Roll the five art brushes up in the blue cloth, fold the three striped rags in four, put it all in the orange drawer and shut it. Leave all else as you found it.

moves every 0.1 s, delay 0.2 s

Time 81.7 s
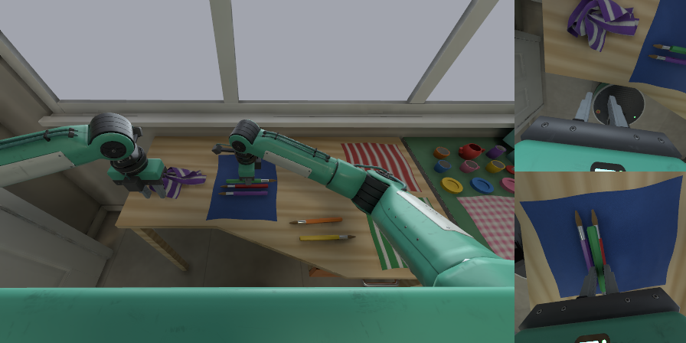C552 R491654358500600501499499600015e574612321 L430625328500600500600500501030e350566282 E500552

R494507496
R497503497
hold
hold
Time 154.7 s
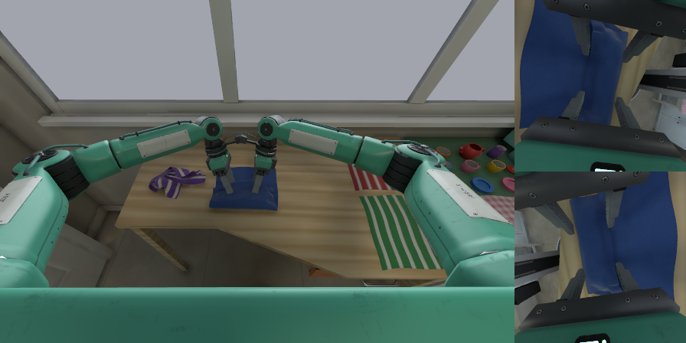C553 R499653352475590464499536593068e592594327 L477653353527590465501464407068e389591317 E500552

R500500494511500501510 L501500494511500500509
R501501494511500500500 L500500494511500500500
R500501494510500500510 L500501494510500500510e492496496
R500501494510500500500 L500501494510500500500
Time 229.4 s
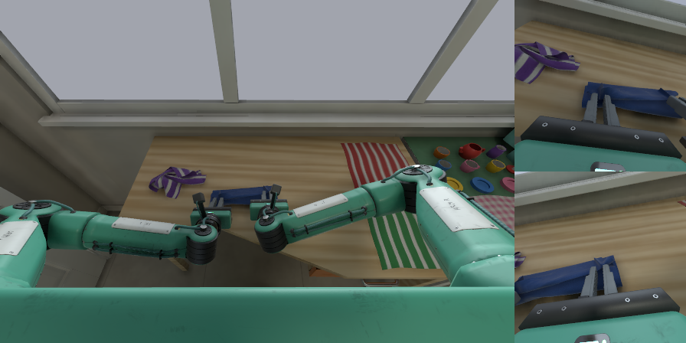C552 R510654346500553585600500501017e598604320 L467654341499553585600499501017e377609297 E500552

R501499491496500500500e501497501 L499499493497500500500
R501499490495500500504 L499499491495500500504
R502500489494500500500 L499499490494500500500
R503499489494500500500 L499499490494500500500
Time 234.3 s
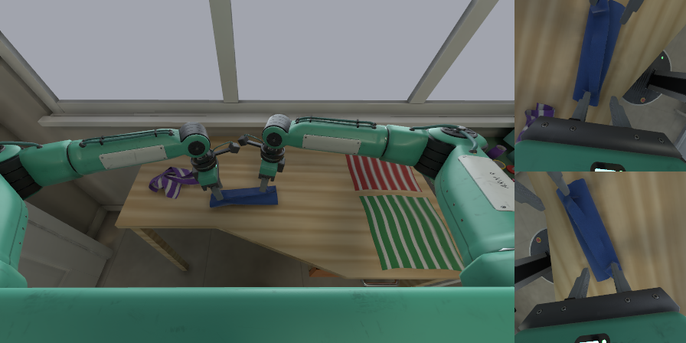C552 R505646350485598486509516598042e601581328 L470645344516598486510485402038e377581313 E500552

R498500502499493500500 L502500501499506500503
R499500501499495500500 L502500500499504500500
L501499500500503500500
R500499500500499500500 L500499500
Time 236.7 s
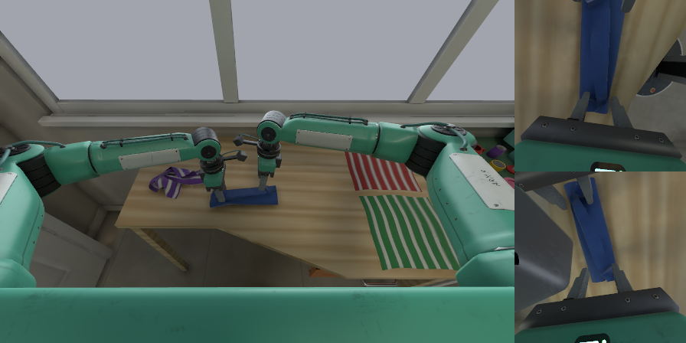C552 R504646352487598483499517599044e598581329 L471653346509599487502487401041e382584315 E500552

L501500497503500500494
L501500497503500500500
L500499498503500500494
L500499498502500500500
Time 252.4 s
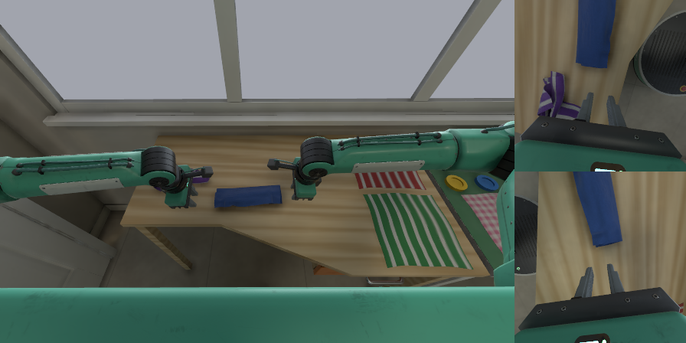C552 R529642339491598517499482598027e626569318 L449644336508598518501517402027e361572297 E500552

B480560501
B480558500
R502499499 B482554500
B485547500
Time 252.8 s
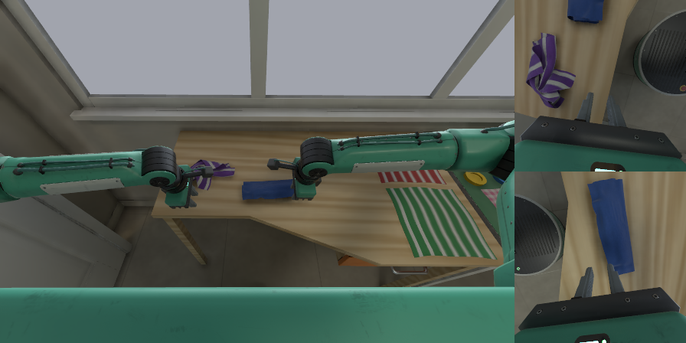C552 R530642339492598517499482598027e628569318 L450644336508598517501517402027e363572298 E500552

B489536501
B492523501
B497509500
hold
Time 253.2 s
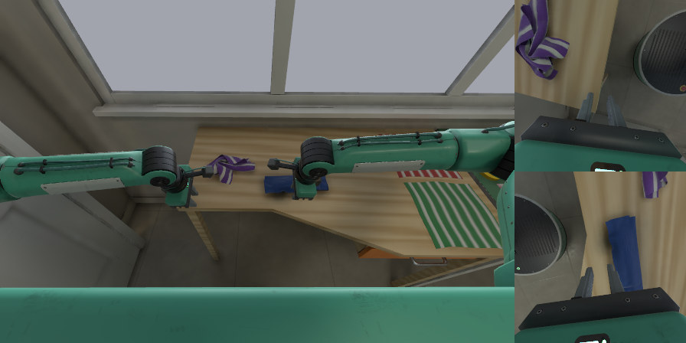C552 R531641340492598518499482598027e627569317 L451645336509598517501517402027e362573298 E500552

hold
hold
hold
hold
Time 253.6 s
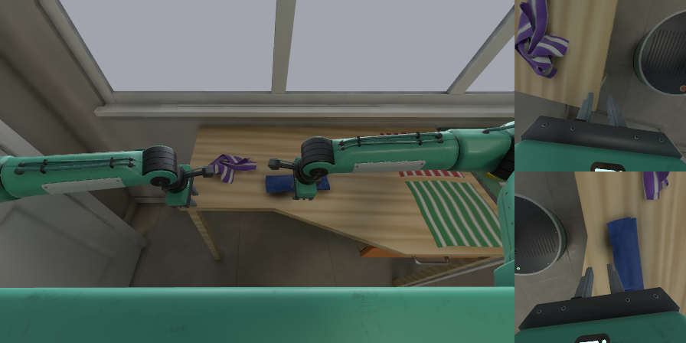C552 R530642339492598517499483598027e624569317 L450644336508598517501517402027e359572297 E500552

hold
hold
R498499504499499500500 L502499502500497499500
R495499510498499500500 L504499504499493497500
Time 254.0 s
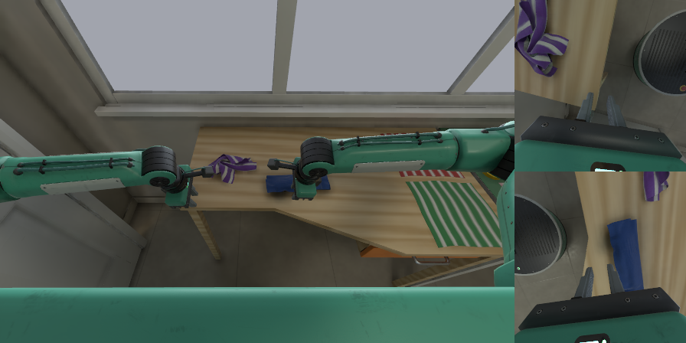C552 R530642340492598517499483598027e624569317 L450644336508598517502517402027e360572297 E500552

R492500515498499499500 L506500506499490496500
R491500518497498499500 L507501508499488496500
R490500520497497499500 L508500510499486495500
R488500522497497499500 L509500510499485494500
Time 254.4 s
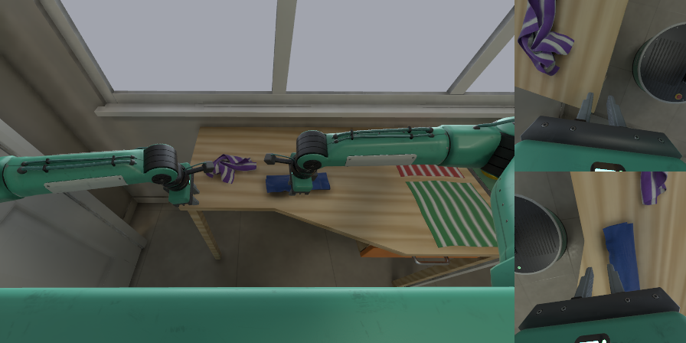C552 R527642346492599513497487599027e621569320 L453645339511598518517516403027e361574298 E500552

R487501524496497499500 L509501511500483494500
R486501526496497499500 L509501512500483494500
R486501526496497499500 L510502513499482493500
R486502526497497499500e475499513 L511502513499482493500
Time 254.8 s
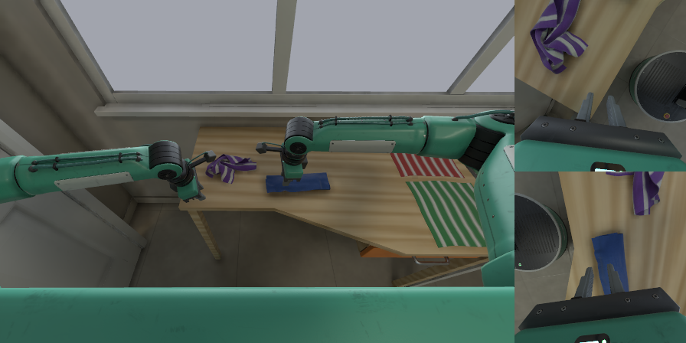C552 R522643355493599508492492599027e613569325 L456645344514597520539513409027e363577299 E500552

R487502526497497499500 L511502514500482493500
R487501526497497499500 L511502514500482493500
R487502523497497499500 L511502513499482494500
R487502522498497499500 L510502512499483494500e508506507
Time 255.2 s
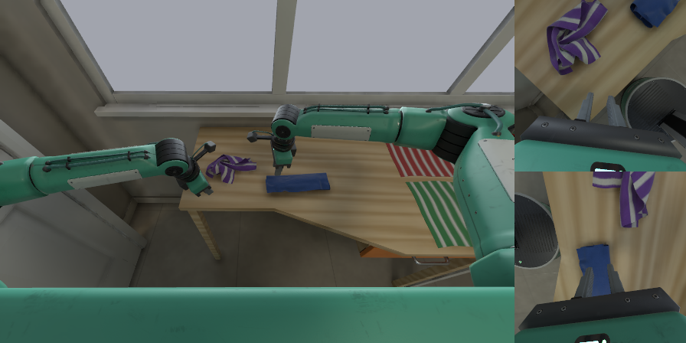C552 R515644368495600501487498599027e603569330 L461647351519595523564506424027e365581301 E500552

R488503520499498499500 L509502512500485495500
R489502518500498499500 L509502512500487495500
R490503516501498499500 L509503510501488496500
R490505514501498499500 L508504511502488497500
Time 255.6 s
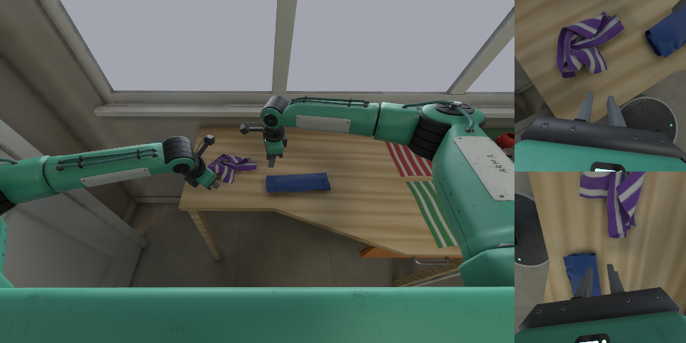C553 R511645375496600499484500599027e593571333 L464648355521594526578500437027e369583303 E500552

R490508513500498499500 L509506511502488497500
R490510514500498499500 L509507512503487498500
R490511514501498499500 L509508512504487498500
R490512513501498499500 L509509511504488498500
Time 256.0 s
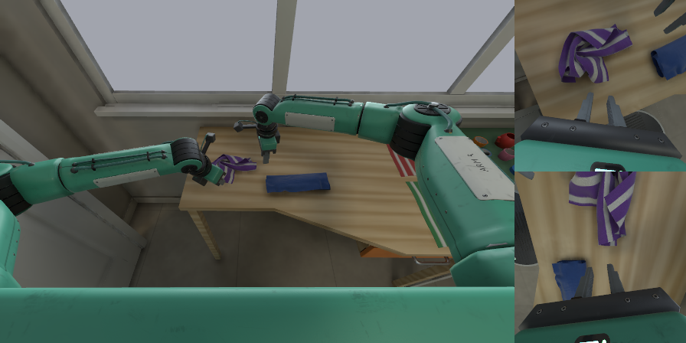C552 R506650382498600499481501598027e585573335 L468651361519592534589499455027e373588305 E500552

R491512511501498499500e478504503 L508509510504489499500
R492511510501498499497e481505501 L507508510504489500500
R493509509501498500500e483506501 L506507508504491500500
R494509507 L506506507504492500497
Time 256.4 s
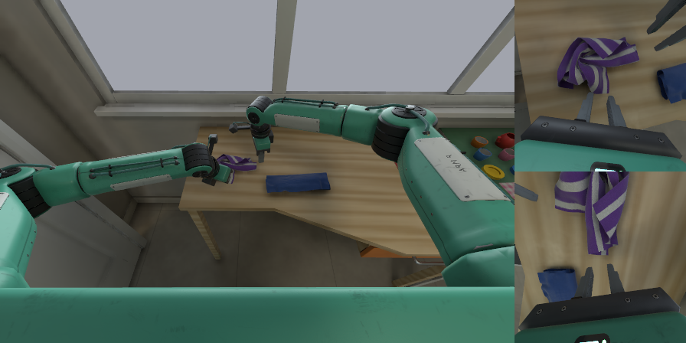C553 R502654387500600500478500598024e577575336 L470655365515590540595499468027e378593307 E500552

R496506505 L504505505503494500500
R497504503500499499500 L503503503502496500500
hold
hold
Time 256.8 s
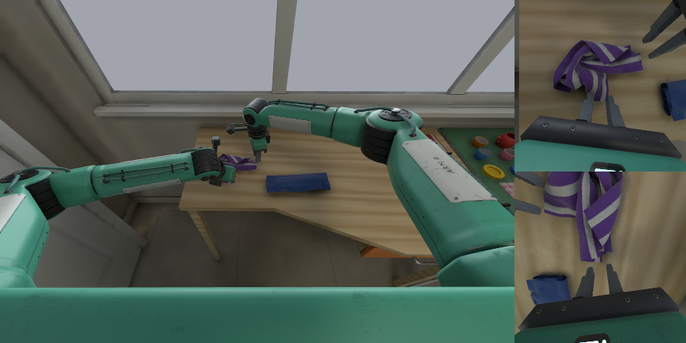C553 R500658389500600499476501597024e572577336 L472657368511588546597500477024e381596308 E500552

hold
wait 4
L501498499
hold
hold
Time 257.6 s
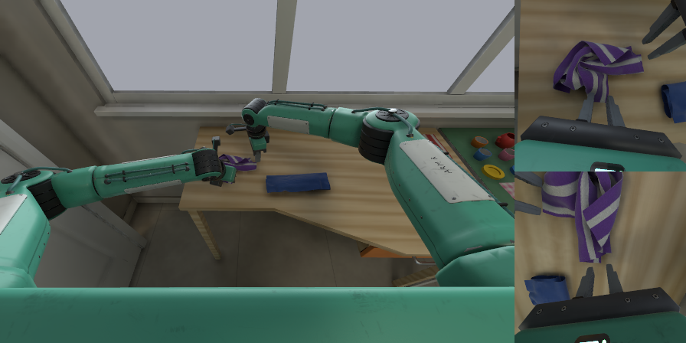C553 R500658389500600500476500597024e571577336 L472657368511588546597500477024e381596308 E500552

hold
R501501499 L501501500
R501504498 L501503501
R500506498 L501505502
R500507498 L502506502
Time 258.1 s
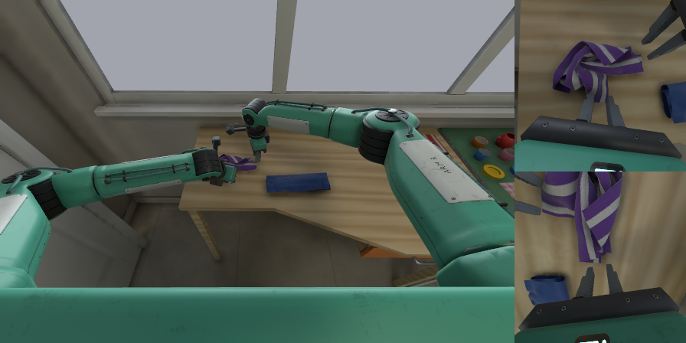C553 R500659389500600500476501597024e571577336 L472658368511588546597500477024e381597308 E500552

R500508498 L502507502
R501508498 L501506502e503500502
R501506498 L501505501
R501503498 L501503501
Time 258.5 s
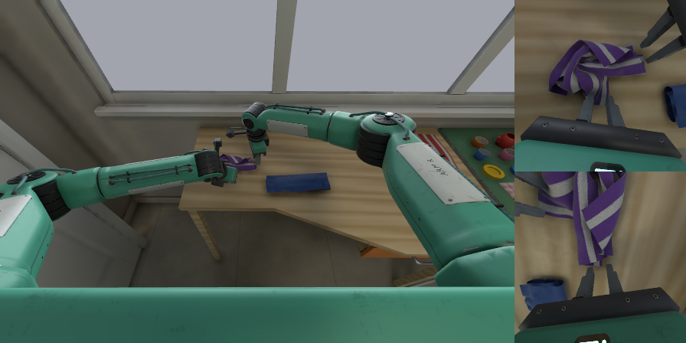C553 R500662389500600500476501597024e571579335 L472661369511588545597500477024e382598309 E500552

hold
hold
R500499499
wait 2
R501500499 L501500500
R501502499 L501501500
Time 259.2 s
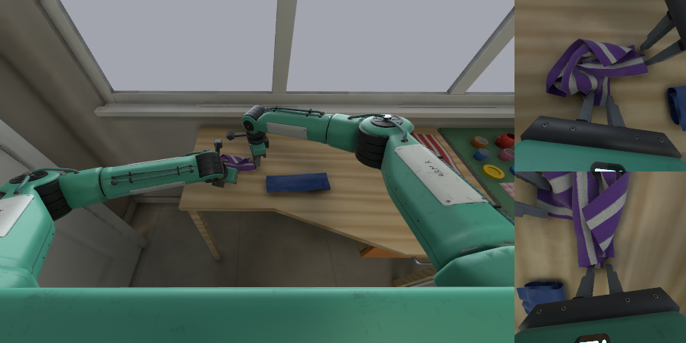C553 R500664389500600500476500597024e570580335 L473662370511588546597500477024e383598309 E500552

R501503499 L501502500
R501502499 L501502500
R501502499 L501502501
R501502499
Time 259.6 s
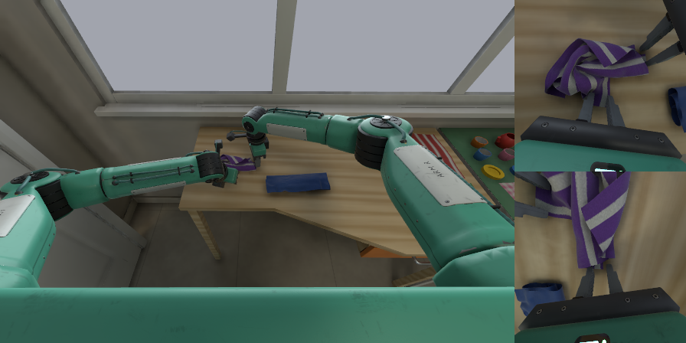C552 R500665389500600500477500597024e570581335 L473663370511588546597500477024e383598309 E500552

R501503499
hold
L500503500
hold
hold
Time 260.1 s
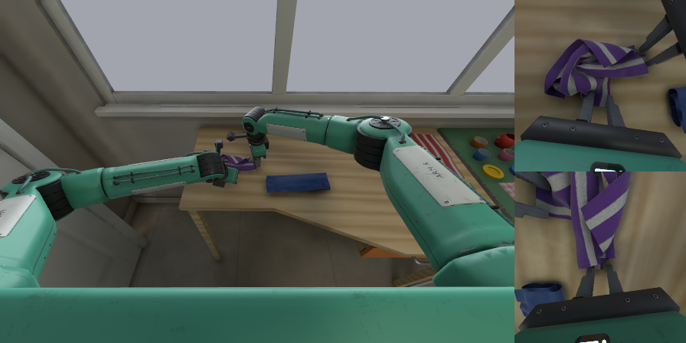C552 R500665389500600499477501597024e570581335 L473663371511588546597500477024e383598310 E500552

R501503499501500500496 L500502500500500500497
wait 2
L501503500500500500497
R501502500
hold
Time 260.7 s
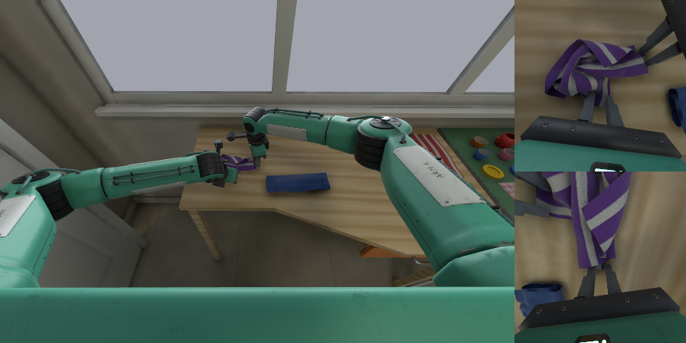C552 R500665389500600500477500597020e570581335 L473663371511588546597500477018e383599310 E500552

R501502499500500500496 L500503499499500500497
hold
R501503499
hold
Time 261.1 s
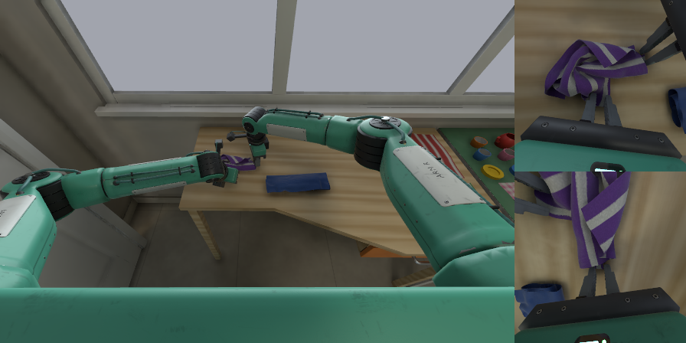C552 R500665389500600500477500597016e570581335 L473663371511588546597500477016e383599310 E500552

R501502499
hold
R501502499500500500496 L501503500500500500496
hold
R501503499501500500497 L501503499
hold
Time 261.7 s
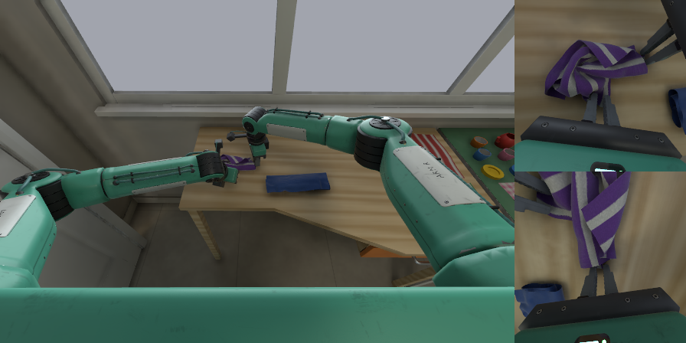C552 R500665389500600500477500597011e570581335 L473663371511588546597500477012e383599310 E500552

R501502499500500500497 L501503499499500500497
hold
R501503499500500500503
hold
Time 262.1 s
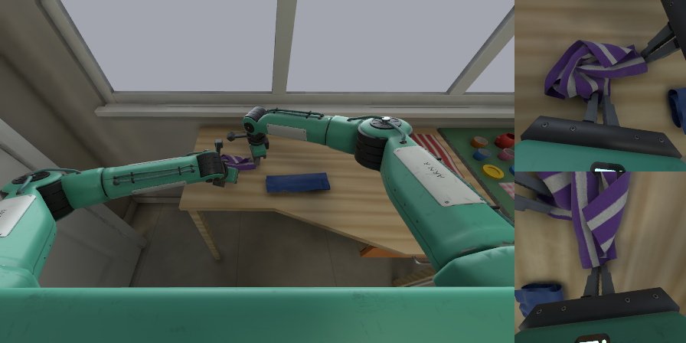C552 R500665389500600500477500597007e570581335 L473663371511588546597500477010e383599310 E500552

R501502499500500499497 L500503499500500500497
hold
R501503499500500500505
L501504499
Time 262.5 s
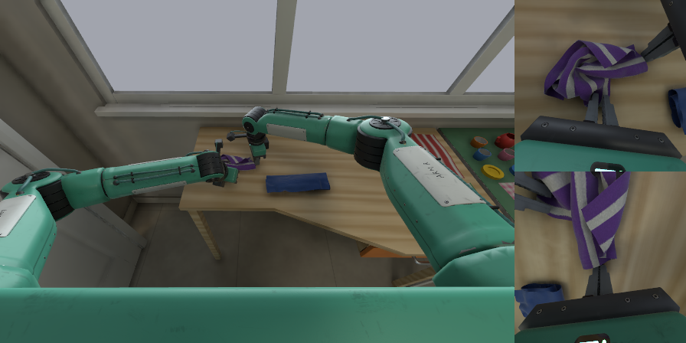C552 R499665389500600500477500597001e570581335 L473663371511588546597500477008e383599309 E500552

R501502498500500500495
hold
R501503498 L500503499
hold
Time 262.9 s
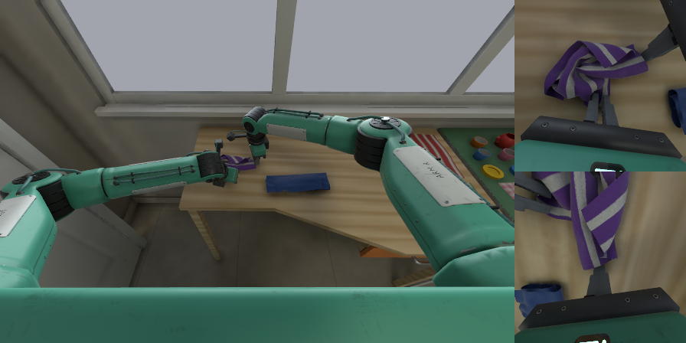C552 R499665389500600500477500597000e570581335 L473663372511588546597500477008e383599310 E500552

hold
hold
L500504499
hold
hold
hold
L500503498
hold
L501504499
hold
hold
L500503499
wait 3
R501502499 L500504499
